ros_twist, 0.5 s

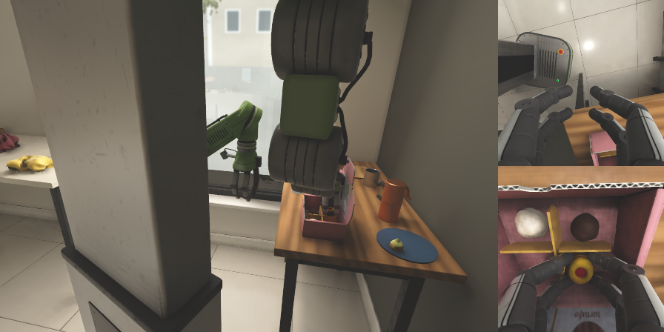R 537 -142 840, 5 -11 -99, 92 40 0, 19, tips 18 -18 146, 18 17 146, -18 16 147, -18 -16 146. L 323 82 929, 0 0 -100, 99 16 0, 23, tips 18 20 146, 18 -20 146, -18 -20 147, -18 20 147. Base. Camera -296 -334 1308, 78 51 -35, 56 -83 3

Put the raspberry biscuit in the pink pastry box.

right_twist: {linear: {x: -0.001, y: 0.000, z: 0.000}, angular: {x: 0.00, y: 0.00, z: 0.00}}
right_gripper: {position: 0.023}
right_thumb: {thumb_x: 0.000, thumb_y: -0.008, thumb_z: 0.001}
right_index: {index_x: 0.000, index_y: 0.012, index_z: 0.003}
right_middle: {middle_x: 0.000, middle_y: 0.008, middle_z: 0.001}
right_ring: {ring_x: 0.000, ring_y: -0.012, ring_z: 0.003}
left_twist: {linear: {x: 0.000, y: 0.000, z: 0.000}, angular: {x: 0.00, y: 0.00, z: 0.00}}
left_gripper: {position: 0.023}
left_thumb: {thumb_x: 0.000, thumb_y: 0.000, thumb_z: 0.000}
left_index: {index_x: 0.000, index_y: 0.000, index_z: 0.000}
left_middle: {middle_x: 0.000, middle_y: 0.000, middle_z: 0.000}
left_ring: {ring_x: 0.000, ring_y: 0.000, ring_z: 0.000}
cmd_vel: {linear: {x: 0.000, y: 0.000}, angular: {z: 0.000}}
